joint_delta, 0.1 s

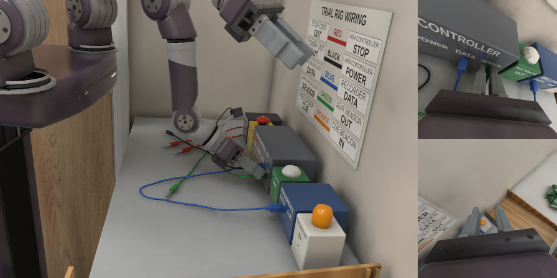R joints -4 -6 36 104 79 -25 120, 536 -253 388, 73 -37 -57, -45 -89 0, 34. L joints -29 41 67 64 32 -49 -166, 523 38 46, 83 0 -56, 19 -95 27, 13. Torso joints 796. Base. Camera 451 -835 483, -6 92 -38, 99 9 6

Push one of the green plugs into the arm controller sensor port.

R500498501501499500501500 L493499503503509490503487 B500500500
